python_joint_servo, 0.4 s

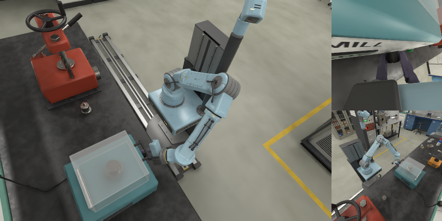R joints -93 47 -48 109 -51 55 49, 432 313 49, 65 -55 -52, -1 -69 72, 25. Torso joints 431. Base. Camera 595 599 923, -36 -44 -82, -84 53 9
arm.servo_j([-1.621, 0.820, -0.844, 1.906, -0.884, 0.955, 0.863])
arm.gripper.move(0.025)
torso.move(0.431)
base.move(0.000, 0.000, 0.000)

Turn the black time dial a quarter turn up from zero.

arm.servo_j([-1.620, 0.792, -0.845, 1.924, -0.872, 0.913, 0.902])
arm.gripper.move(0.017)
